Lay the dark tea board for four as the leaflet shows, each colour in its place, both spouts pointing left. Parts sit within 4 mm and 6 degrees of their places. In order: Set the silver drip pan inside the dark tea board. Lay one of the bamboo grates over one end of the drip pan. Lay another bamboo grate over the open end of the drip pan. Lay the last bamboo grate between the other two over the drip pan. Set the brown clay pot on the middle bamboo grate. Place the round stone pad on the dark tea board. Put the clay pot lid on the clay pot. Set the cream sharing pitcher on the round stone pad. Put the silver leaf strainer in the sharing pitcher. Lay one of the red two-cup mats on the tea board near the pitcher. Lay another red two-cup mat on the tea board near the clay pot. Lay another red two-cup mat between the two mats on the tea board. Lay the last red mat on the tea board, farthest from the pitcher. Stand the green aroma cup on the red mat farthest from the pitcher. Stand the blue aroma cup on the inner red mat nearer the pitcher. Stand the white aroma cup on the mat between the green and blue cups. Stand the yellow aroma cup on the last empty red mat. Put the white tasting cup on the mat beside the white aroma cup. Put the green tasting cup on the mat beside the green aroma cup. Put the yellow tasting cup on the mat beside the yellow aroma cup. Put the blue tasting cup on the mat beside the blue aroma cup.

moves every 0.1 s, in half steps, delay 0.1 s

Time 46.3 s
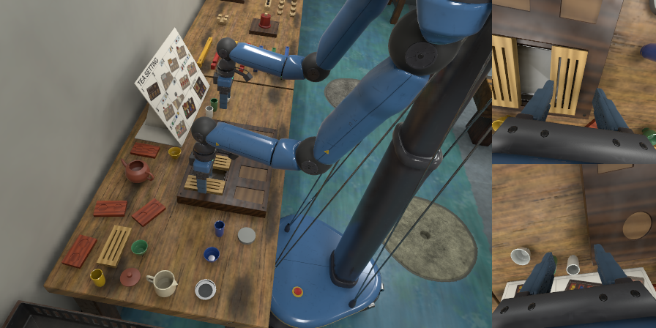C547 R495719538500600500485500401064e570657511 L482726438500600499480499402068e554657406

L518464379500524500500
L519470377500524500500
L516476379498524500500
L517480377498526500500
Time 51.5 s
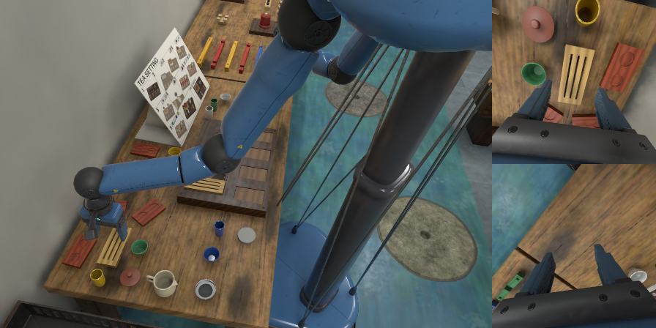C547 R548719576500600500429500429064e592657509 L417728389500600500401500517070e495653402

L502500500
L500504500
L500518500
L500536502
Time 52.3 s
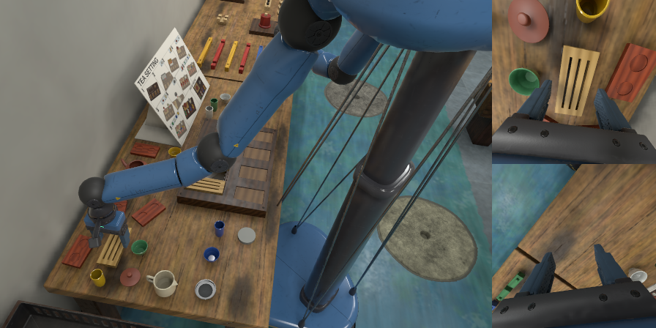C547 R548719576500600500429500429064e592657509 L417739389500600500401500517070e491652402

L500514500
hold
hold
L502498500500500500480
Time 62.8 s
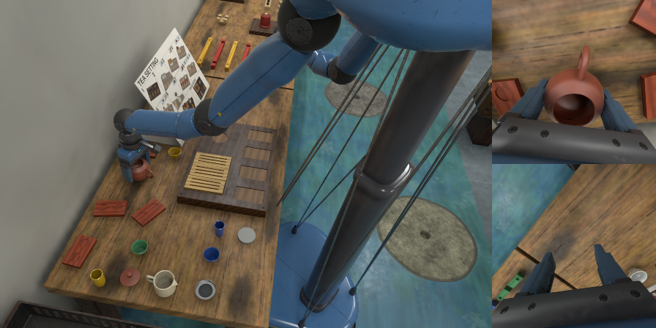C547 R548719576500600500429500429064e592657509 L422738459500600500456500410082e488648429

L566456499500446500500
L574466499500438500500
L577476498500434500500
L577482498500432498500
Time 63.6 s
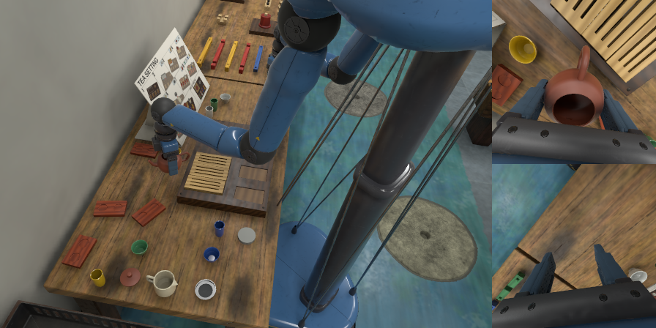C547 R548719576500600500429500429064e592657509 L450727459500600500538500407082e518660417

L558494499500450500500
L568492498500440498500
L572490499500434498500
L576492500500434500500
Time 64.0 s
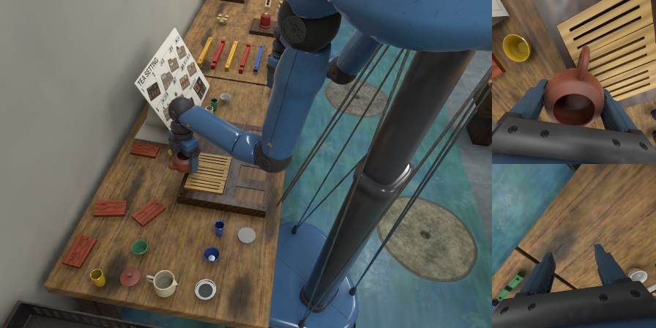C547 R548719576500600500429500429064e592657509 L465725458500600500575500434082e528662411

L574494499500436500500
L566498497500440500500
L549506499500456500500
L529514501502472500500
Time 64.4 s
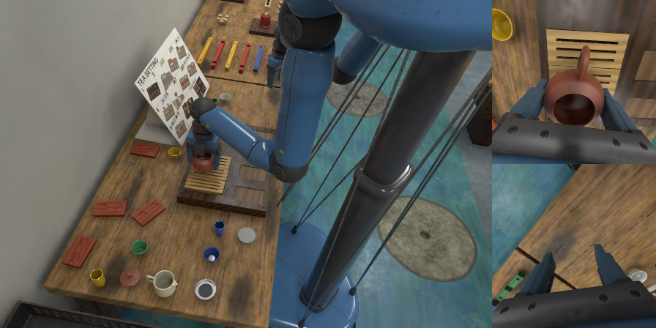C547 R548719576500600500429500429064e592657509 L479725458500600499596500471082e537661403

L513510499500486498500
hold
hold
L502506500
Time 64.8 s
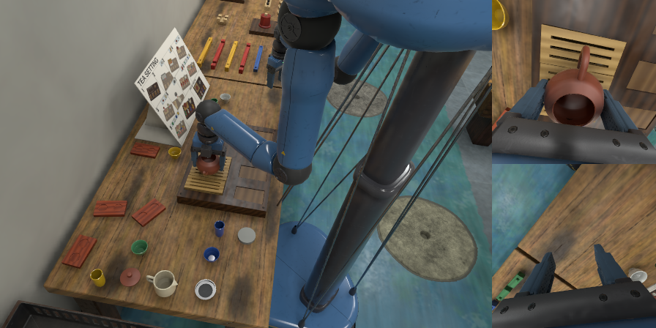C547 R548719576500600500429500429064e592657509 L483727458500600500599500484082e539661401

L502514500502500500500
L500516500
L500512500
L500506500
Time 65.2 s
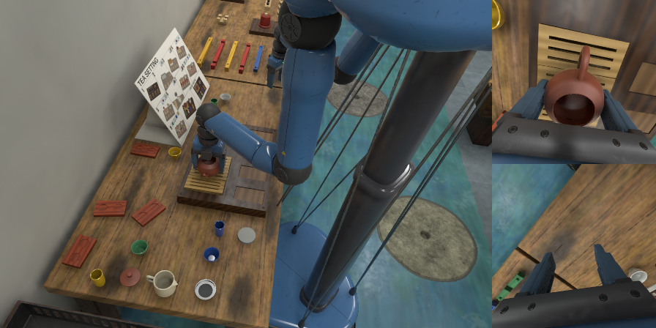C547 R548719576500600500429500429064e592657509 L483729458500600500599500484082e539661401

hold
hold
L500500500500500500511
hold
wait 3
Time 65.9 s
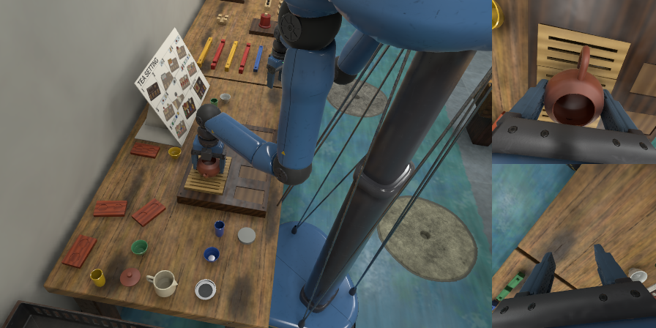C547 R548719575500600500429500429064e592657509 L483730458500600500599500484082e539661401

hold
L500492500
L500480498
L502462499
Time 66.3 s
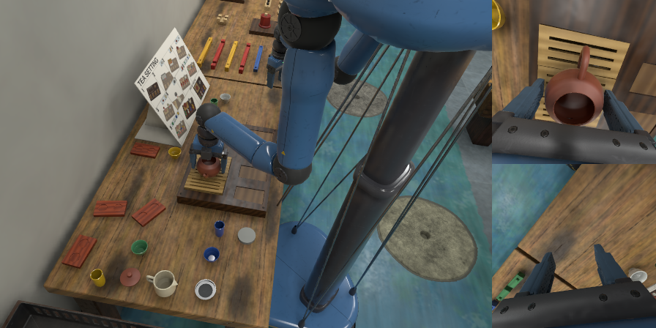C547 R548719576500600500429500429064e592657509 L483729458500600500599500484093e539661401

L502440500
L506434491498504500478
L517444473494510501500
L531462448491520502500
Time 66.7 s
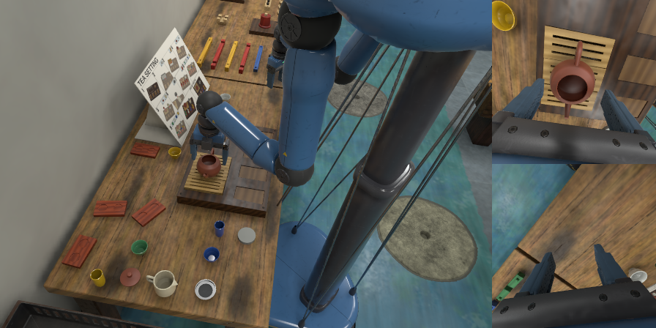C547 R548719576500600500429500429064e592657509 L485716457500600500598500482092e540661400

L550484417485534505500
L558502403482540506500
L558512405484538507500
L548514419486534507500
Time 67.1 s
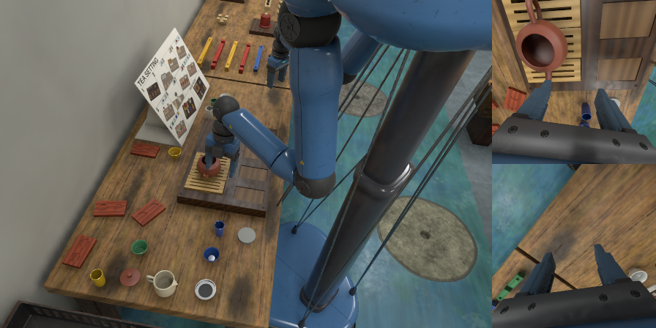C547 R548719576500600500429500429064e592657509 L495714439495599489591500458071e551657388

L537514439488526505500
L535516440490526506500
L542522426490532508500
L545526424489532510500
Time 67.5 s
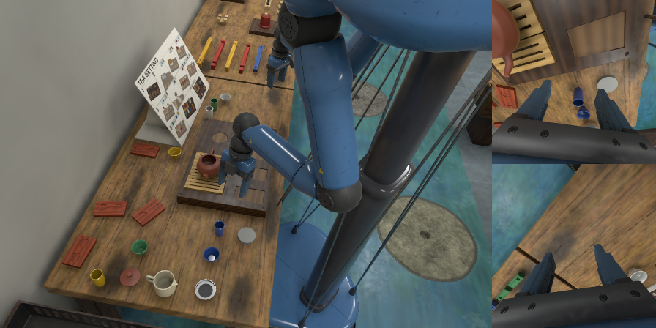C547 R548719576500600500429500429064e592657509 L504717423486598483579500438071e560650373

L537522439492524508500
L530520452492520506500
L526520459495518505500
L520522466495516505500
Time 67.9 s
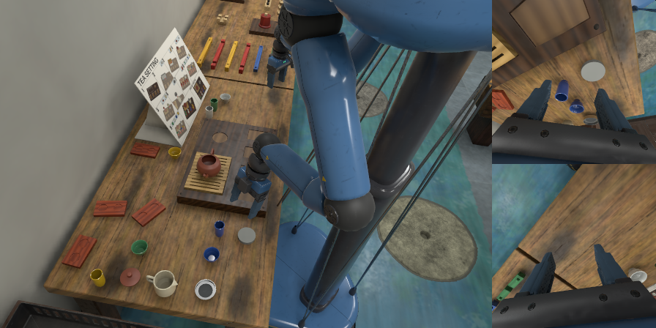C547 R549719575500600500429500429064e592657509 L512722410477595480565500424071e559640356

L515524473497512503500
L513524480498508501500
L512520484498506501500
hold
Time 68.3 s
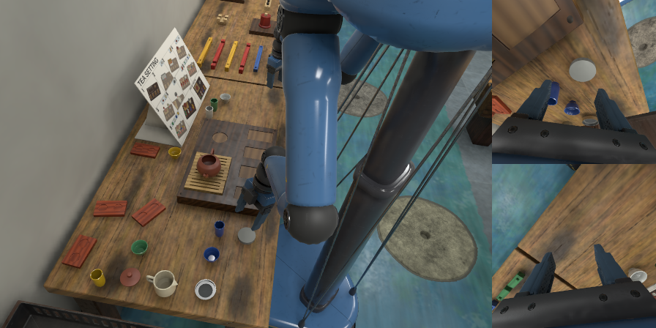C547 R548719575500600500429500429064e592657509 L515728405473594480559500419071e537636345

L500502498
hold
hold
hold
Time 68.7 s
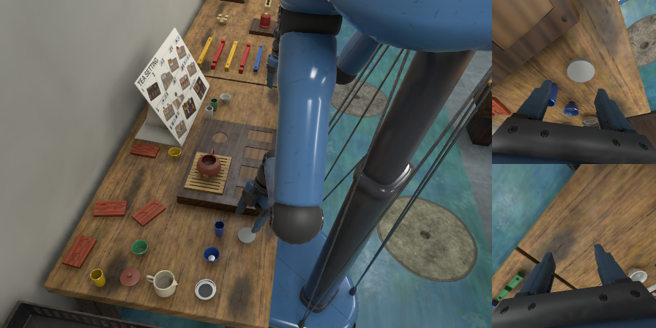C547 R548719576500600500429500429064e592657509 L516728404472594480558500419071e530636345

L499518494
L499536487
L497552485
L497558485
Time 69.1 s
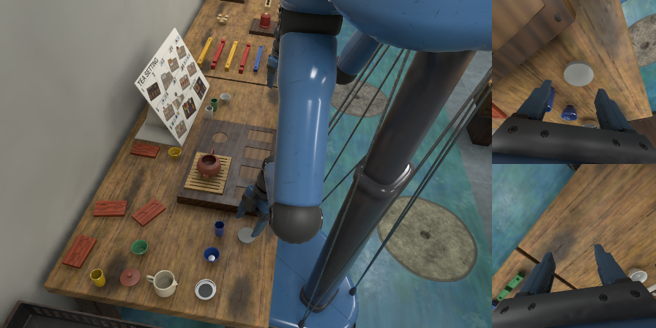C547 R548719576500600500429500429064e592657509 L516734402472594480558500419071e530636346

L500546490
L501528496
L500514500
hold
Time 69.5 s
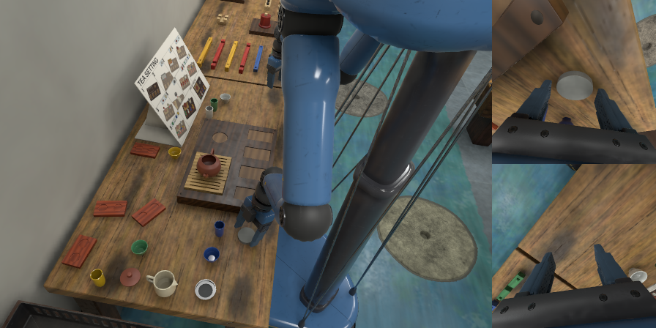C547 R548719576500600500429500429064e592657509 L515743400472594480558500419071e536639349

hold
L500500498500500500479
hold
L500500500
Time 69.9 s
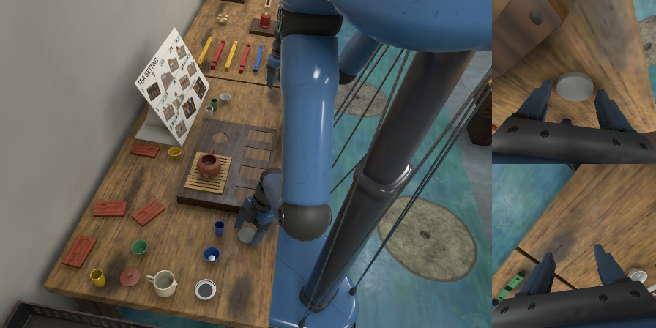C547 R548719576500600500429500429064e592657509 L515743400472594480558500419071e536639349

hold
hold
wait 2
L500500500500500500494
hold
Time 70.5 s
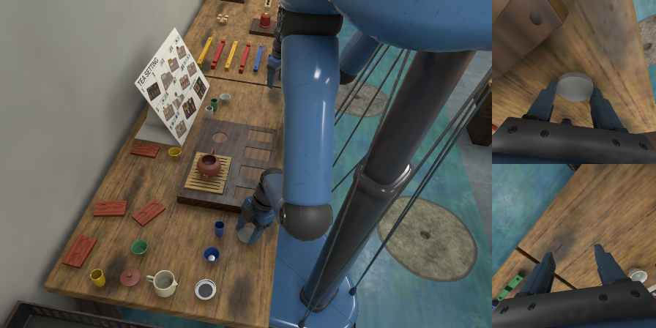C547 R548719576500600500429500429064e592657509 L515743400472594480558500419055e536639349

hold
L500488500
L501472504500502500500e476490488
L501454523500510500500e441492490
L500442545500518500500
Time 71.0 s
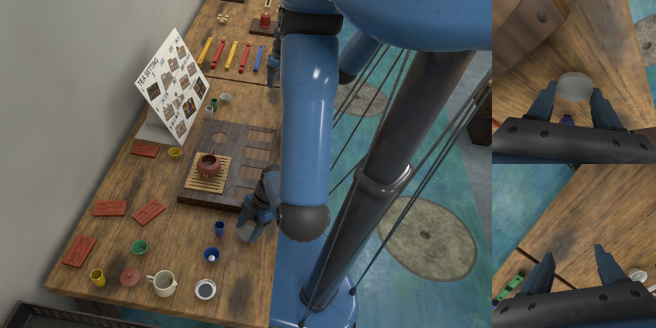C547 R548719576500600500429500429064e592657509 L515739401472594481557500418055e534638348

L496436569500526500500
L495436591500536500500
L496440606500542502500
L492448613500546502500
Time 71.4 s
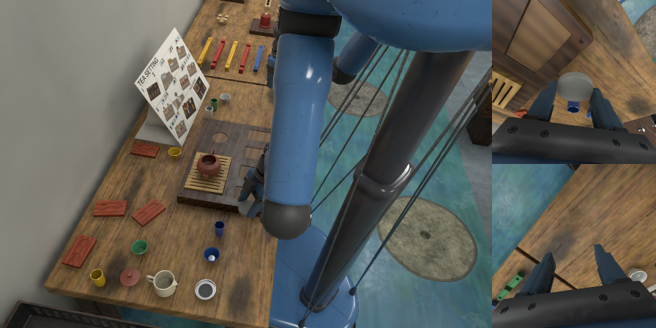C547 R548719575500600500429500429064e592657509 L515725418468594488536500407055e527640350

L487458614500548500500
L483466615500548500500
L479474616500548500500
L474480617500550500500
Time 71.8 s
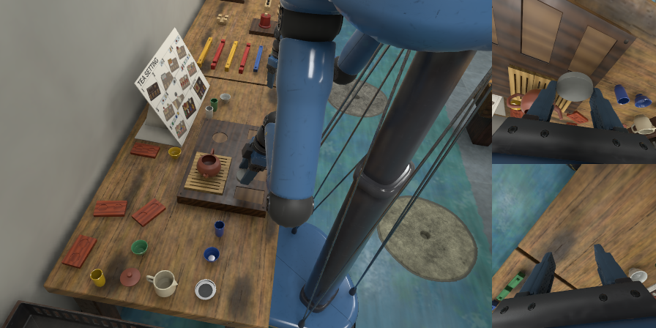C547 R548719576500600500429500429064e592657509 L512716444466594500500500400055e531649363

L472486619500550500500
L470492618502552500500
L465500615502552500500
L463506614500550500500
